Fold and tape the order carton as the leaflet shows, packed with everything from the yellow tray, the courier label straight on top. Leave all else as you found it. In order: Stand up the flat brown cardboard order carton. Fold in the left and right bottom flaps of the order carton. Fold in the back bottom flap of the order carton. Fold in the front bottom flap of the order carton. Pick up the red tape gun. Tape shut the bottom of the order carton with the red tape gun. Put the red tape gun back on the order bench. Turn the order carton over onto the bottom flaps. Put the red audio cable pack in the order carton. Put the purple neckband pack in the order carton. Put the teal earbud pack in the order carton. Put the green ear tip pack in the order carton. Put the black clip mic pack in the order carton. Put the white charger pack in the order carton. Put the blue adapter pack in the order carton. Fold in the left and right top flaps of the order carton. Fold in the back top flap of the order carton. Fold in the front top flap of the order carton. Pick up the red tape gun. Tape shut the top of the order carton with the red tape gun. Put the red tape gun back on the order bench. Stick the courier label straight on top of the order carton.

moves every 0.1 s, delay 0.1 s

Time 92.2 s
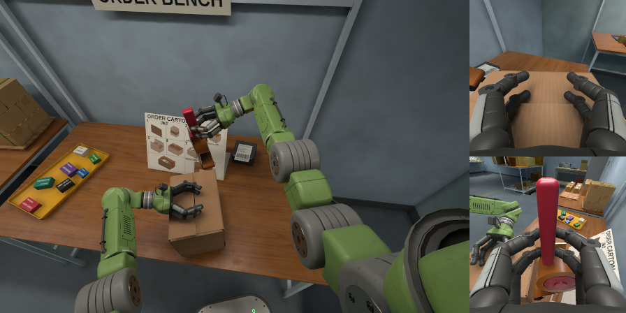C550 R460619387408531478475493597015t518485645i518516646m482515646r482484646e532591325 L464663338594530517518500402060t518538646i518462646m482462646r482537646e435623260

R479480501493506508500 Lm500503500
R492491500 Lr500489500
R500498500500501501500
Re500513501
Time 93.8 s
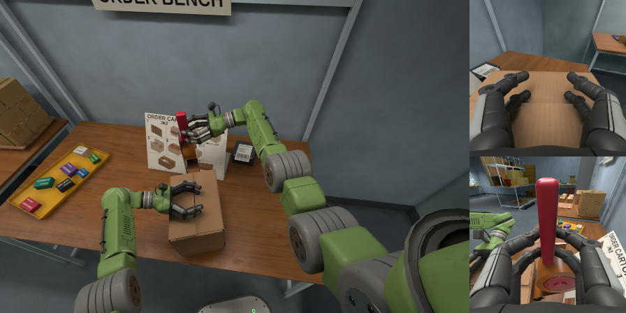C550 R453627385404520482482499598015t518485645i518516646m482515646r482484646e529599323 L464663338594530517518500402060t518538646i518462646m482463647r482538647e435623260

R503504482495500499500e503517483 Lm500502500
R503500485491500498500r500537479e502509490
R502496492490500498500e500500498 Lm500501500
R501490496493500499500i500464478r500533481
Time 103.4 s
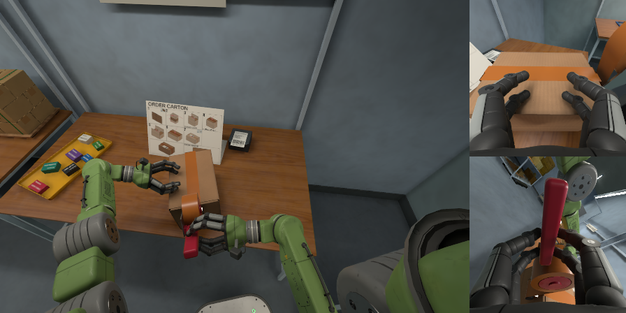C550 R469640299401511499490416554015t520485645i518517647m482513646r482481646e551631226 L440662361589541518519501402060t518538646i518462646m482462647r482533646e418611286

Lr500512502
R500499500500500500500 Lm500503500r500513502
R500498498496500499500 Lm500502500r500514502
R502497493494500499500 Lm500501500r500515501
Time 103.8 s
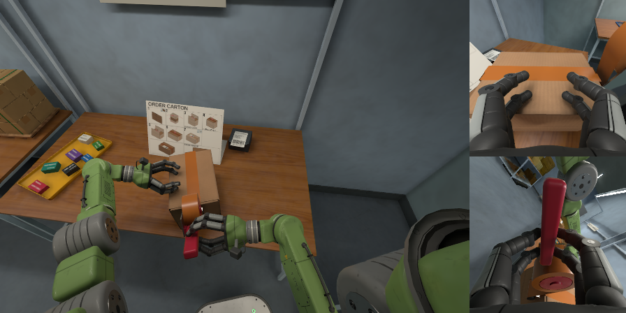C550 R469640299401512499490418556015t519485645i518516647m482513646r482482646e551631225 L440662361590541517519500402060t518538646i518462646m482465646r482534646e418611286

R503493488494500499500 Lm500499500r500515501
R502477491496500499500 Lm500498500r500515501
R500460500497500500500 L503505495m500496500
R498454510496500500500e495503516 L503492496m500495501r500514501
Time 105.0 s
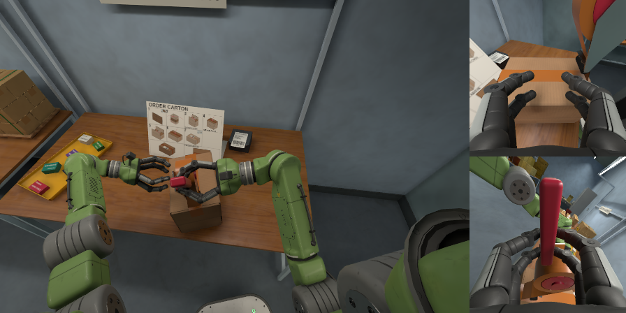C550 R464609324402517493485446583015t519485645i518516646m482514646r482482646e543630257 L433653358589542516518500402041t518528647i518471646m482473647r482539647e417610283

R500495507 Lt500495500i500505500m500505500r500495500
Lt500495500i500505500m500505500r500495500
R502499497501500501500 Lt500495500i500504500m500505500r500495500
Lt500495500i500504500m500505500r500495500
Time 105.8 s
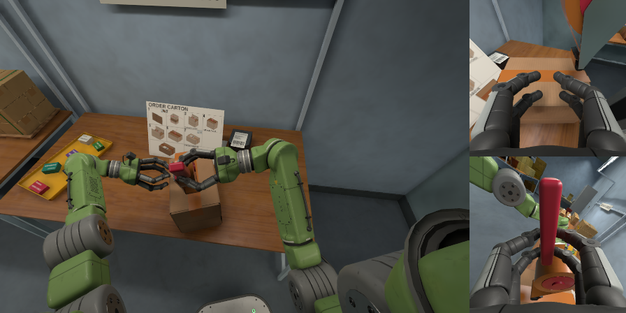C550 R464607328402518493485449585015t519485645i518516646m482514646r482483646e541628264 L433653358589542516518500402016t518514647i518482646m482485647r482527647e417610283

Lt500495500i500504500m500506500r500495500
R502499498 Lt500495500i500504500m500506500r500495500
Lt500495500i500504500m500506500r500495500
Lt500495500i500505500m500505500r500495500
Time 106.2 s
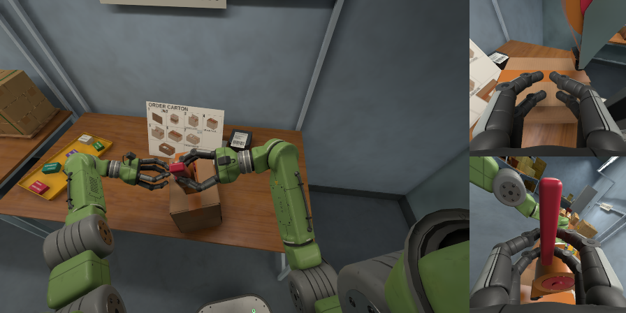C550 R464607328402518493485449584015t519485645i518516646m482514646r482483646e541628264 L433653358589542516518500402007t518509647i518486646m482491647r482522647e417610283

Lt500496500i500505500r500495500
Li500505500r500495500 B503501500
Li500505500r500495500 B512503500
R501499499 Li500505500r500495500 B525505500
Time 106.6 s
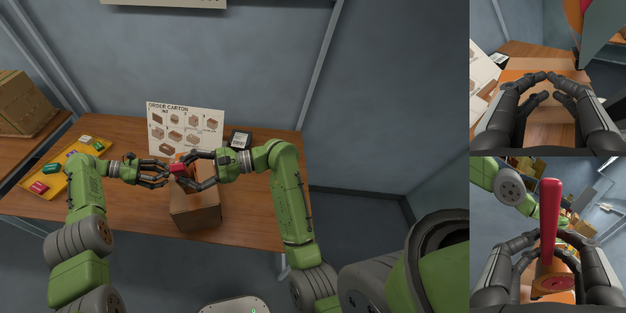C550 R464606328402517493485449584015t519485645i518516646m482514646r482483646e540629266 L433652359589542516518500402000t518505647i518491647m482495647r482515647e416610285

Li500505500r500495500 B536507500
Rt499524487i501460474m501463476r501540477 Lr500495500 B541509501
Li500504499r500495500 B541509501
Lr500495500 B536508500
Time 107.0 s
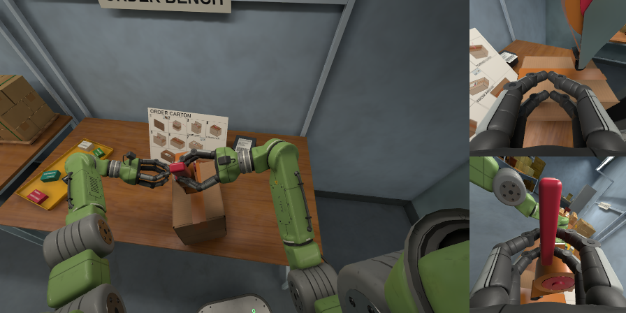C550 R464607328402518493485449585015t519484645i518515646m482514646r482483646e542628262 L433653359589542516518500402000t518506647i518493648m482495647r482510647e417610282

Ri501461475m501463476r501540477 Lr500494500 B526506500
Lt500496498i500507497m500505498r500496498 B513503500
hold
hold
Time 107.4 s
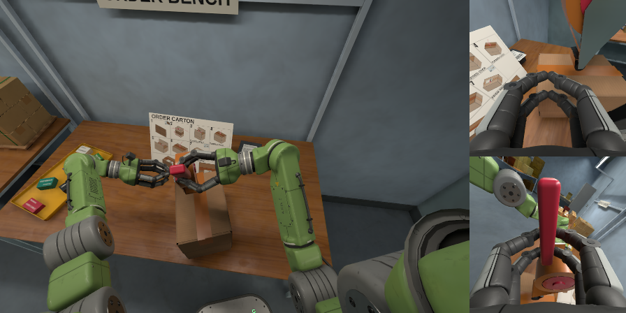C550 R465607326402518493484449585015t518484645i518515646m482514646r482483646e543628260 L434653356589542516518499402000t518506647i518493648m482495647r482508647e419610280

Lt500495498i500508497m500506497r500495498
hold
hold
Li500507497
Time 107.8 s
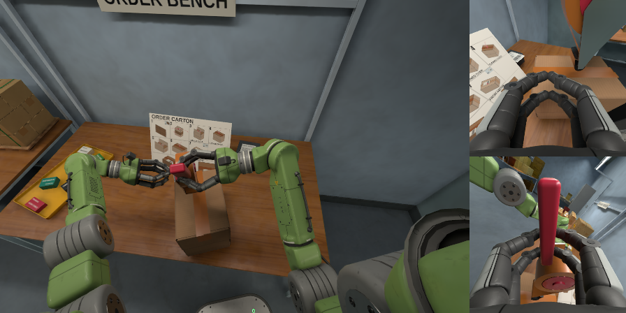C550 R464607328402517493485449584015t518484645i518515646m482514646r482483646e541629265 L433653359589542516518500402000t518506647i518494648m482496647r482508647e416610285

Lt500496498r500495498
hold
Li500506497
R503498497
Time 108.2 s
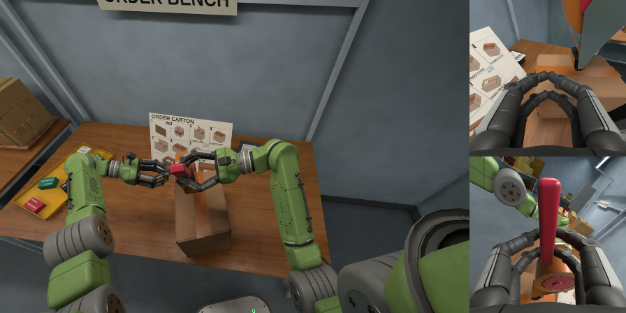C550 R464607327402518493484449585015t518484645i518515646m482514646r482483646e542628263 L433653358589542516518500402000t518506647i518494648m482496647r482508647e417610283

R513503505505499496500 L501502496505502500500
R528509515510498491500 L500505493513504501500t500496498
R537513520513498488500 L499507490517505501500m500504498
R540516519513497487500 L500507488518505501500t500497498r500496498
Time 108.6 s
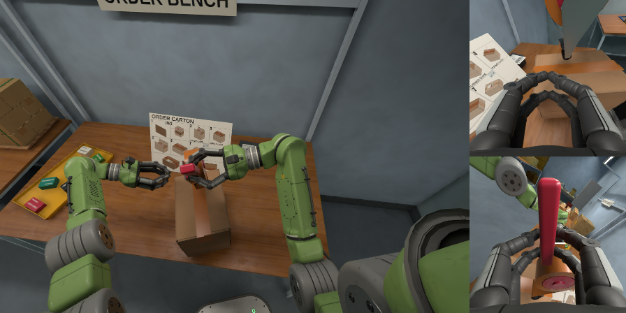C550 R472610332404527493478443579015t518484645i518515646m482514646r482483646e542628267 L433654356589541518514512402000t518506647i518494647m482496647r482508647e417612282

R539521516513497486500 L501507486519506501500i500505497
R536526515513496486500 L500506486519506501500
R532533515513496486500 L499506487518506501500
R529539515513495486500 L499506488518505501500
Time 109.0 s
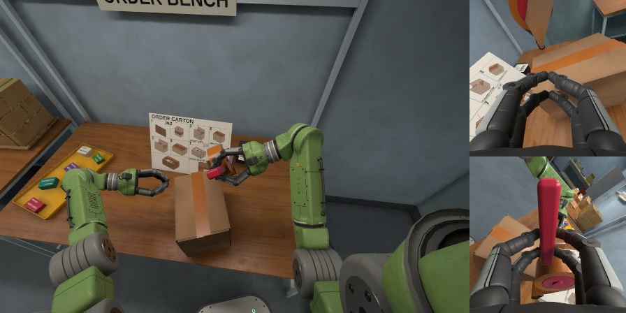C550 R487621339411546495463436567015t518484645i518515646m482514646r482483646e543625272 L432658351591537521506539408000t518506646i518494647m482496647r482508646e418617276

R528542515512495486500 L499507488518505501500
R528542514512495486500 L499507488518506501500t500497498
R529540512512494486500 L500507488518506501500
R529540511511493486500 L500507488518506501500
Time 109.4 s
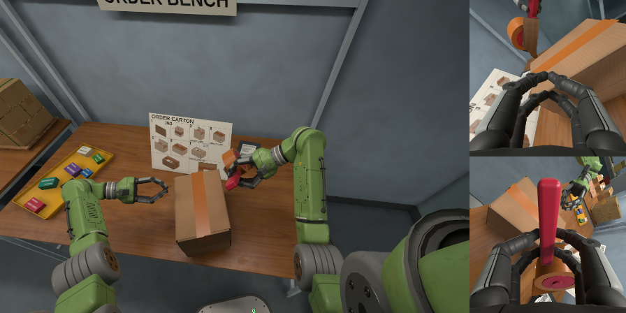C550 R500640346423564497445435553015t518484645i518515646m482514646r482483646e545627275 L432661346592532523498562422000t518506646i518494646m482496647r482508646e419622272

R530540510510493486500 L500507488518506502500t500497499i500504498
R531539509510493486500 L499506488518505502500
R532538509510492485500 L499507488518505501500m500504498
R533537510511492485500 L499507488518506501500
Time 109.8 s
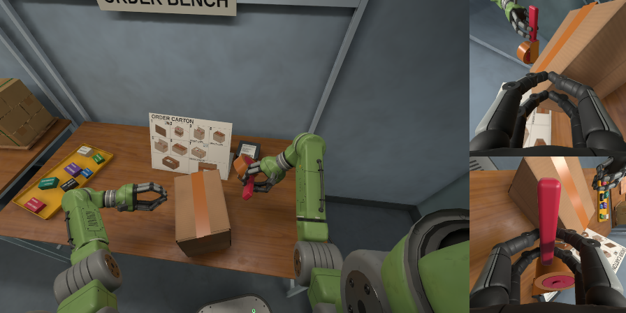C550 R513658351438578499427442537015t518484645i518515646m482514646r482483646e546630278 L431664342593528524491581442000t518506646i518494646m482496647r482508646e419625269

R534537510511492485500 L499507488518506501500t500498498
R534538509510492485500 L500507488518506501500
R533538509510492485500 L499506488519505501500r500497498
R533538509510493485500 L499506488519505501500
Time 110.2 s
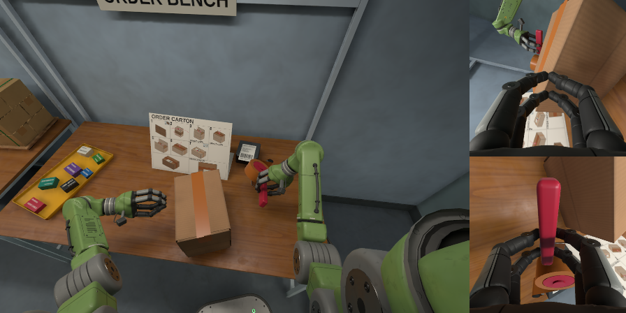C550 R528676356455590502412456520015t518484645i518515646m482514646r482483646e547635279 L431667337595523523485593467000t518507645i518494646m482496646r482508646e419627267

R533538508510493485500 L499507488518506501500
R533538508510492485500 L499506489517506501500m500503498
R533538509510492484500 L500504492512504501500
R533537509510493484500 L500502495506501500500
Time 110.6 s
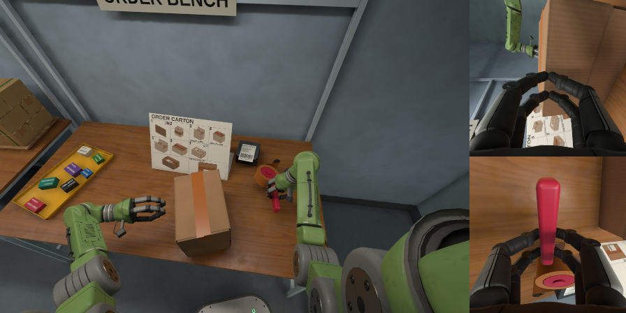C550 R542694360475596509403474504015t518484645i518515646m482514646r482483646e547639278 L430670333596518521483598494000t518507645i518494646m482496646r482509646e418629267

R529533508509494486500
R525528506508494488500 L500499499500500500500
R520522505508495490500t500525488i501461476m501462475r501540477
R516520504506496492500t500523490i501464479m501465478r501536480
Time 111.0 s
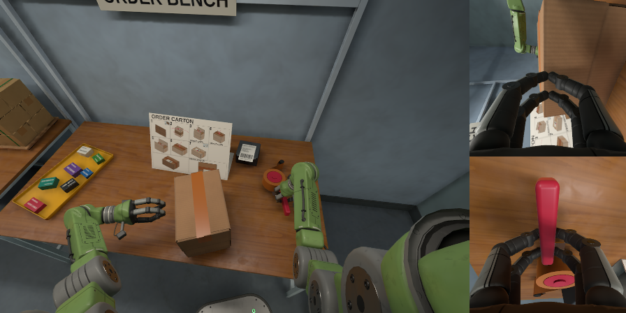C550 R555708364492598517401493493015t518484645i518515646m482514646r482483646e548641277 L430671332596517521483598497000t518507645i518494646m482496646r482509646e417629266

R511512502504498494500t500511496i500482492m500482492r500518493
R505504500t500500499i500500501m500499500r500499500
Rt500500499i500501500m500501500r500499500
Rt500499500i500502500m500501500r500499500
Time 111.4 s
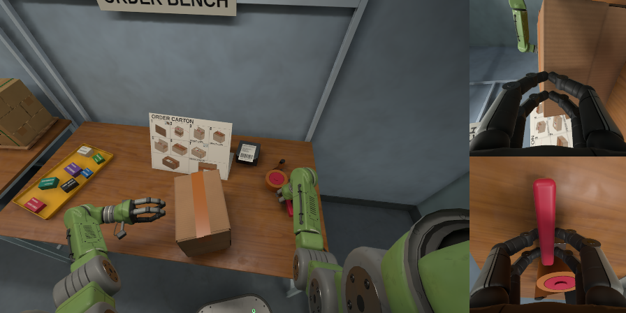C550 R559713365498598521401500490018t518481646i518516647m482516647r482481647e548642277 L430671333596517521483598497000t518507645i518494646m482496646r482509646e418629267

Rt500499499i500502499m500501499r500499499
Rt500497500i500503500m500503500r500497500
Rt500490501i500511500m500513500r500489500
Rt500489501i500512500m500513500r500489500
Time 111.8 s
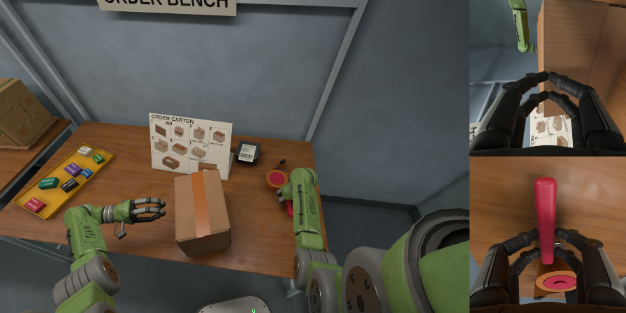C550 R559713365498598521400500490024t518479645i518519646m482519647r482479646e548642276 L430671333596517521483598497000t518507645i518494646m482496646r482509646e417629267

Rt500493501r500492500
Ri500505500
Rt500499500
hold
Li500503499
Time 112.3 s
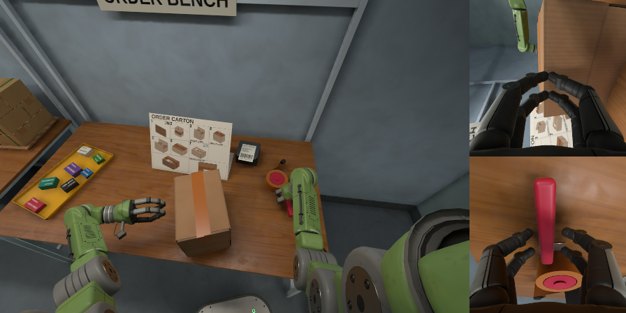C550 R559713365498598521400500490045t518469646i518531646m482531647r482469646e548642276 L430671333596517521483598497000t518507645i518494646m482496646r482509646e418629267

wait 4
R499499500 L501498498
hold
hold
hold
R501478497498499508500t500503500i500496500m500496500r500504500
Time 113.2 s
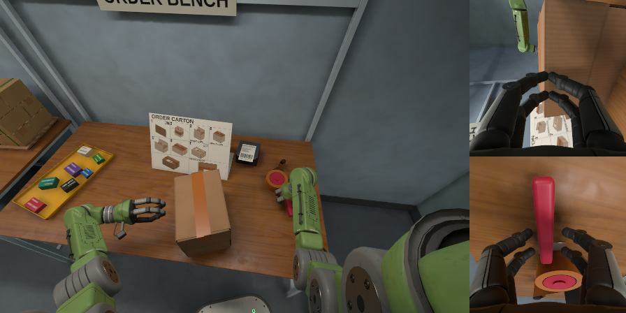C550 R558713365498598521400500490045t518469646i518531646m482531647r482469646e548642276 L430670332596517521483598497000t518507645i518494646m482496646r482509646e418629266

R502457495496497515500t500504500i500495500m500495500r500505500
R500453495495497518500t500504500m500495500r500505500
R497460494494497519500t500504500i500495500m500495500r500505500
R491467494494496519500t500504500i500496500m500495500r500505500
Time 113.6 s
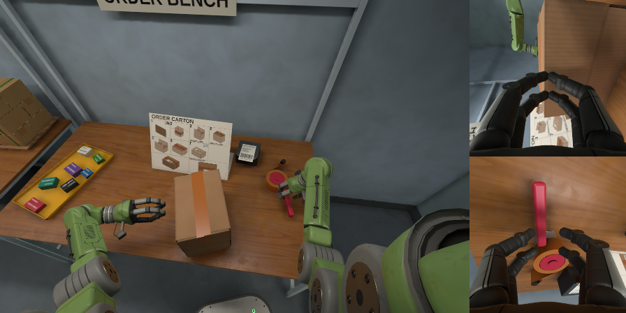C550 R557697364478596516403479488037t518473646i518526646m482526647r482474646e551640279 L430670332596517521483598497000t518507645i518494646m482496646r482509646e418629266

R484473493494496519500t500504500i500496500m500495500r500505500
R476480492494496518500t500504500i500496500m500495500r500505500e506495510
R470484491494496518500t500504500i500496500m500495500r500505500e503497507
R465488489494497519500t500504500i500496500m500495500r500505500e501499505
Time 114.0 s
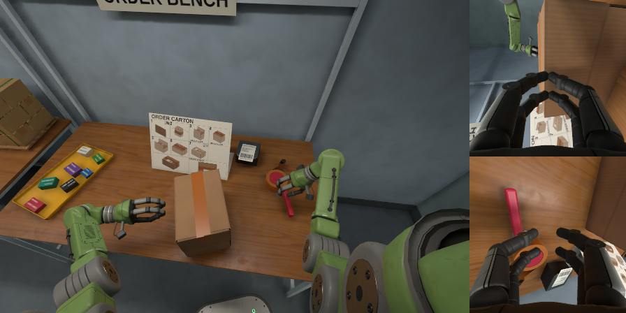C550 R548686361452588506413454485026t518478646i518521646m482520647r482480646e554636283 L430670332596518521483598497000t518507645i518494646m482496646r482509646e418629266

R463490489494497519500t500504500i500496500m500495500r500505500
R464492489495496519500t500504500i500496500m500495500r500505500
R465491489495496519500t500504500i500496500m500495500r500505500
R466490490495497519500t500504500i500496500m500495500r500505500
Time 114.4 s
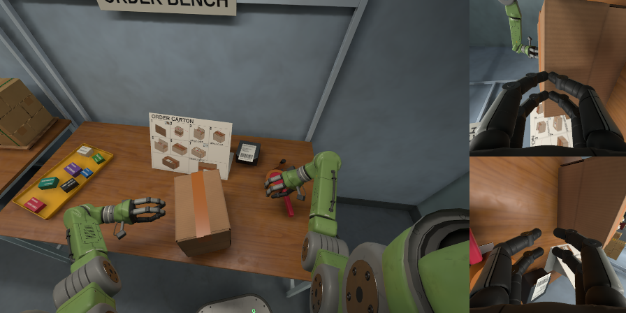C550 R532682356430572497429431486017t518484646i518516646m482514647r482486647e554636284 L430670332596517521483598497000t518507645i518494646m482496646r482509646e418629266

R467489491495497519500t500504500i500496500m500495500r500505500
R469488490495497519500t500504500i500496500m500495500r500505500
R469488490495497519500t500504500i500496500m500495500r500505500
R469488491495496518500t500504500i500496500m500495500r500505500 Lr500496499
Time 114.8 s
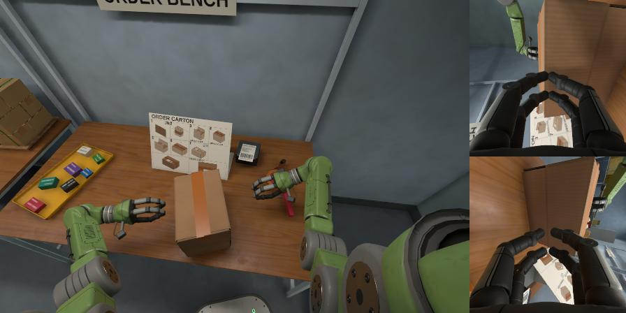C550 R518676352414550489452413489007t518489646i518512646m482508647r482492647e553636285 L430670332596517521483598497000t518507645i518494646m482496646r482509646e418629266

R469488491495496518500t500504500i500495500
R468489491495497518500t500504500i500495500 L500499499
R469491491495498517500t500504500i500495500
R481495494497498511500t500506497i500491495m500488494r500512494
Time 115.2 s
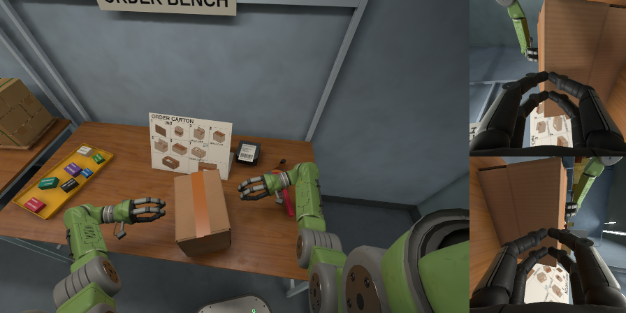C550 R503671349405524481477403494000t518493647i518507647m482507648r482493648e550636287 L430670332596517521483598497000t518507645i518494646m482495646r482508646e418629266

R494497497t500516491i500477486m500474485r500526485
R500499499500500501500t500510495i500484492m500482491r500518491
R501500499t500502499i500496498m500494497r500507497
Rt500501499i500497499r500505498
